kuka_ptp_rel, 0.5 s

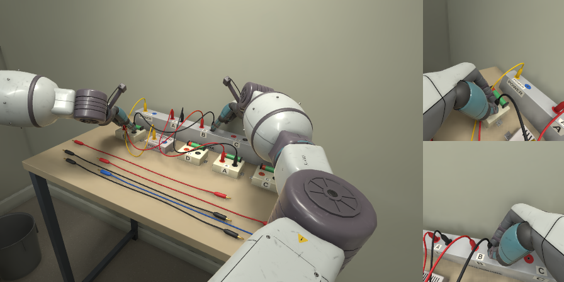R joints 126 24 -85 54 99 -48 40, 1047 -37 100, -7 61 -79, 100 0 -8, 0, tips 19 47 153, 24 70 155, 9 56 79. L joints 130 50 -98 104 38 -76 147, 914 254 63, 63 -30 -71, -39 -92 5, 0, tips 20 -53 153, 24 -76 155, 9 -56 79. Torso joints 288. Base. Camera 260 -314 483, 82 30 -48, 40 -91 11

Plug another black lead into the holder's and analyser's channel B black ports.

R: PTP_REL {A1 0.63, A2 -0.16, A3 0.66, A4 -0.38, A5 -0.05, A6 -1.12, A7 -0.01}
L: PTP_REL {A1 -1.95, A2 -0.37, A3 -0.01, A4 -0.64, A5 -1.69, A6 0.75, A7 0.86}
